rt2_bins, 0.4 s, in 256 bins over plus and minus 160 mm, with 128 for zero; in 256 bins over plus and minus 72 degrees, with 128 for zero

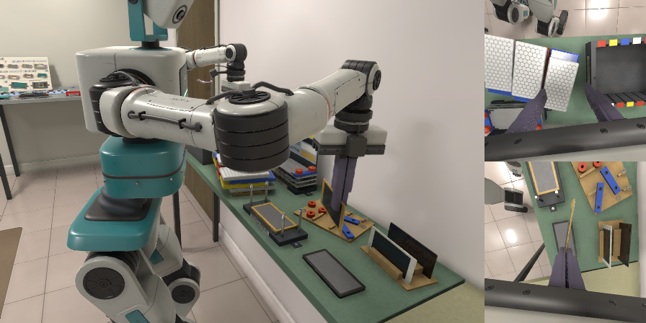R 480 -260 170, 0 0 -100, 100 -1 0, 2. L 300 335 176, 0 0 -100, -45 89 0, 79. Base. Camera 215 -836 500, 9 92 -37, 100 -9 2

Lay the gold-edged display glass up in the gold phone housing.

0 123 133 129 132 131 121 254 131 111 130 124 126 128 97 128 128 128
